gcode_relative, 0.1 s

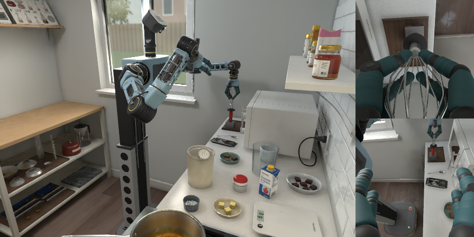R 365 -105 501, -11 87 -48, 99 6 -12, 112, tips 19 -66 131, 19 66 131, -19 66 131, -19 -66 131. L 443 447 233, 0 1 -100, -100 9 0, 7, tips 19 13 130, 19 -11 130, -19 -8 130, -19 10 131. Base. Camera 738 -1212 650, -37 87 -33, 92 39 -1

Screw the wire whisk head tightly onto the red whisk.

T2 G91 G1 X0.5 Y-0.1 Z1.0 A-0.1 B0.0 C0.4 S0.0
T2 M100 (thumb) 1.0 7.0 3.0
T2 M100 (index) -1.0 -13.0 7.0
T2 M100 (middle) -1.0 -15.0 11.0
T2 M100 (ring) -1.0 15.0 9.0
